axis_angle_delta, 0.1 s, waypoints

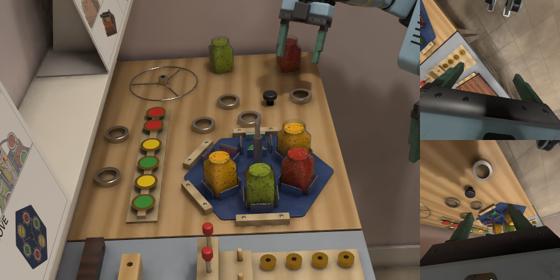R 139 -577 132, 47 16 -87, -33 94 0, 76. L 431 -32 252, 0 0 -100, 0 100 0, 110. Base. Camera 1119 285 805, -52 -64 -57, -74 66 -6

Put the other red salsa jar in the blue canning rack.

right position: -11.5 -10.0 -0.4; rotation: 0.00 0.11 -0.99 40.5
left position: 0.0 0.0 0.0
base: 0.0 0.0 0.0
